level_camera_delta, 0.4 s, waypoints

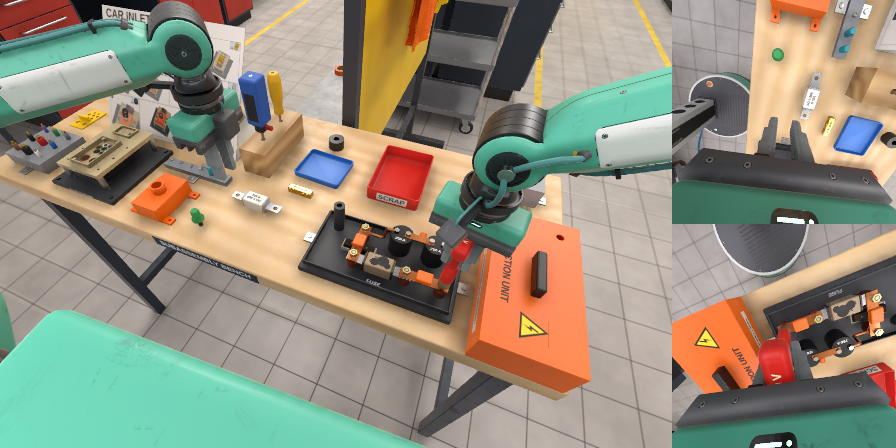R 187 423 282, 0 100 0, -83 0 55, 21. L -196 377 441, 0 100 0, 38 0 92, 18. Base. Camera 547, 0 77 64, 100 0 0

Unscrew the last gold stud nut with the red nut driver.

R497500501500389500479 L500500500 B500500500
